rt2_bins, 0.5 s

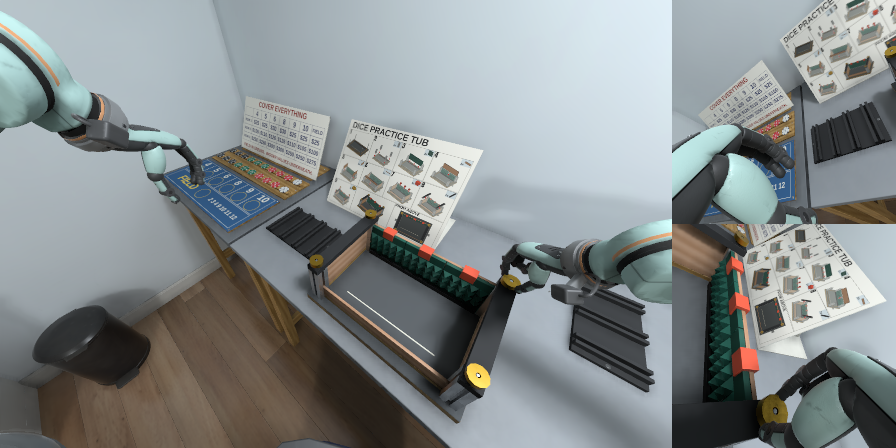R 468 -247 148, 0 0 -100, 97 26 0, 12, tips 11 23 104, 14 57 105, 5 37 53. L 430 332 322, 0 0 -100, -100 0 0, 40, tips 13 -13 105, 20 -65 106, 6 -66 106. Base. Camera 170 19 517, 72 17 -67, 20 -98 -3

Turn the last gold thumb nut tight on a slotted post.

0 128 128 128 128 129 106 255 128 128 128 128 128 128 128 128 128 128 128 128 128 128 128 127 128 128 128 128 128 128 128 128 128 128 128 128
